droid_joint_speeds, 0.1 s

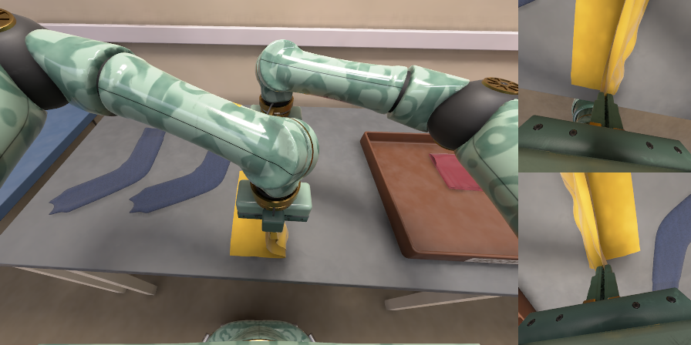R joints 98 14 -89 80 123 -111 -74, 539 -36 113, -1 -1 -100, 7 100 -1, 3. L joints 112 7 -102 118 121 -90 132, 335 -23 113, 0 -1 -100, -6 -100 1, 3. Torso joints 259. Base. Head 0 52. Camera 175 0 487, 62 0 -79, 0 -100 0

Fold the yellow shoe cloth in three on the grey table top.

[-0.10, -0.27, -0.02, -0.28, -0.15, 0.09, -0.04, 1.00, -0.13, 0.26, -0.11, 0.19, -0.24, 0.02, -0.04, 0.95, -0.013, 0.000, 0.000, 0.00, 0.00, 0.00]
